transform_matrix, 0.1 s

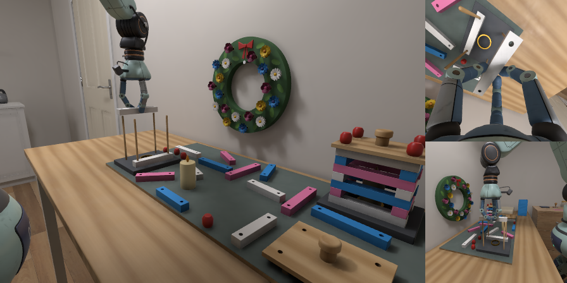R 409 212 191, -2 -2 -100, -3 100 -2, 18, tips 0 -25 147, 9 8 145, -11 8 144. Base. Camera 53 -525 283, 67 70 -25, 73 -69 1
matrix: -0.999 -0.032 -0.021 0.409 -0.032 0.999 -0.019 0.212 0.021 -0.018 -1.000 0.191; gripper: 0.018; thumb: 0.000 -0.025 0.147; index: 0.009 0.008 0.145; middle: -0.011 0.008 0.144
base: 0.000 0.000 0.000

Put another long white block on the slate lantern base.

matrix: -0.999 -0.034 -0.022 0.409 -0.033 0.999 -0.024 0.211 0.022 -0.024 -0.999 0.171; gripper: 0.003; thumb: 0.000 -0.015 0.143; index: 0.005 0.003 0.142; middle: -0.008 0.004 0.142
